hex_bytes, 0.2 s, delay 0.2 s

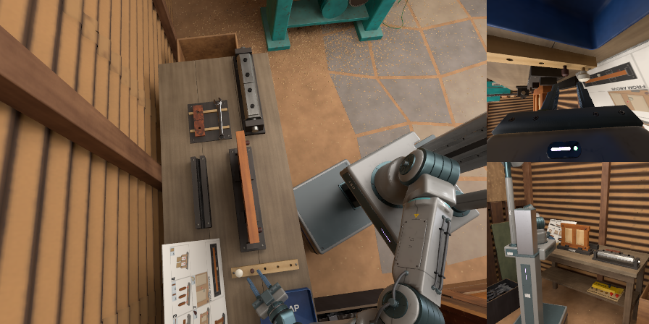R 39 991 -135, -51 54 67, -79 1 -61, 34. Base. Camera 1072, 0 96 29, 100 0 0

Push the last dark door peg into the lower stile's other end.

84B7EF89F8047E67F8B02800800800
